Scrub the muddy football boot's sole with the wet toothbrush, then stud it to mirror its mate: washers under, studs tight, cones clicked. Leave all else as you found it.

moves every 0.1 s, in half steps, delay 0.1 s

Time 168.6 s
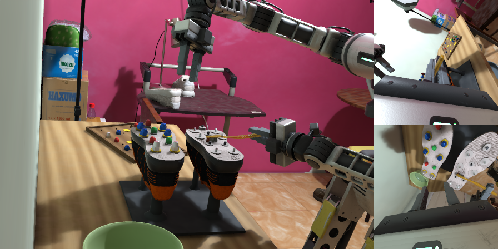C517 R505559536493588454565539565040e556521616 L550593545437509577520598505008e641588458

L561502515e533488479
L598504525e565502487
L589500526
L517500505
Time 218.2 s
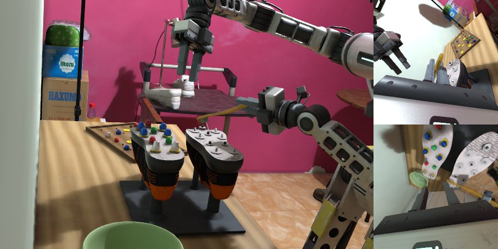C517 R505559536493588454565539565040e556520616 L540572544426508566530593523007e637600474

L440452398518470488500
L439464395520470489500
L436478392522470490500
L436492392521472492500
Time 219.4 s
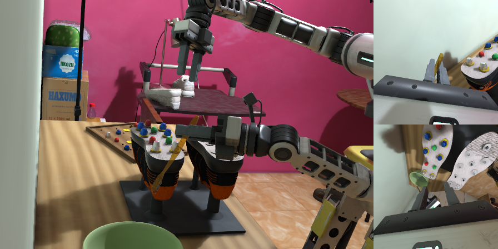C517 R505559536493588454565539565040e556520616 L500578475401504511512561578007e625596477

L460588426523472501500
L471598451521474502500
L484582471513482501500
L495560487504492500500
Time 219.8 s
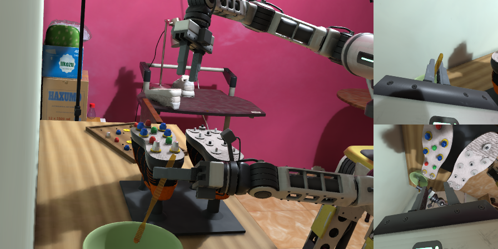C517 R505559536493588454565539565040e556520616 L493597462400502493494547588007e619593477

L501552492
L502550496501498498500
L501546498
L499542502500500500500
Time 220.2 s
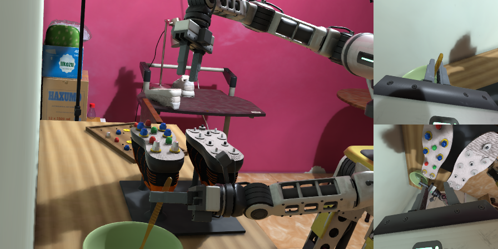C517 R505559536493588454565539565040e556520616 L493606460401503490492546589007e617586469

L500530500
hold
hold
L499472502
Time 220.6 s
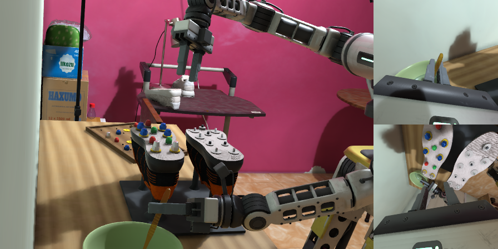C517 R505559536493588454565539565040e556520616 L493612460401502490492546589007e614584470

L501444503
L505422504496508498500e529522497
L506408511489514500500e526528511
L521408522482522501500e530522500
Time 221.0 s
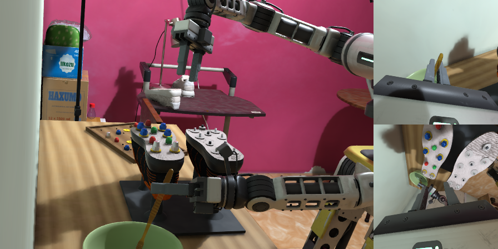C517 R505559536493588454565539565040e556520616 L493599461400503494496548588007e619587469

L546416544474532500500e546498459
L568428569469542502500e560472426
L582448583468544504500
L589464591469546506500
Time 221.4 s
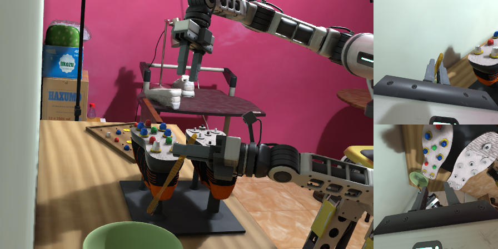C517 R506559536493588454565539565040e556520616 L504582472402504518516564575007e628588463

L590472594469546506500
L593476593470546509500
L593484593472546514500
L596494591473546517500
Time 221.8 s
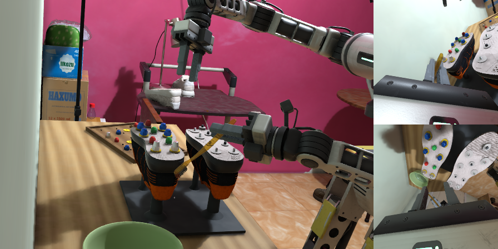C517 R505559536493588454565539565040e556520616 L524576492413506549533581549007e641584454

L596506591475546517500
L594516589477546518500
L595522587480546522500
L592524584482544523500
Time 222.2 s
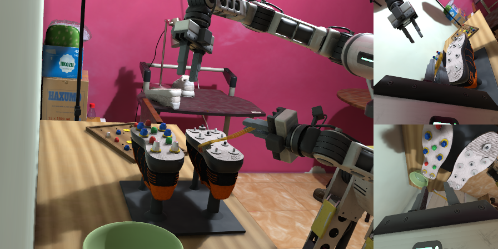C517 R505559536493588454565539565040e556520616 L545578511433507574532593520007e650588456

L585524576486542522500
L568528560490534518500
L543536541493524512500
L523542523495514507500
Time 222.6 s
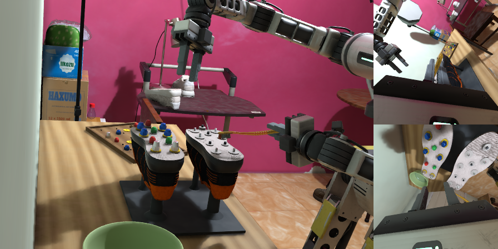C517 R505559536493588454565539565040e556520616 L562583526455507589520598503007e655592460

L509546508499506502500
L504540502
L499530502
L491518500
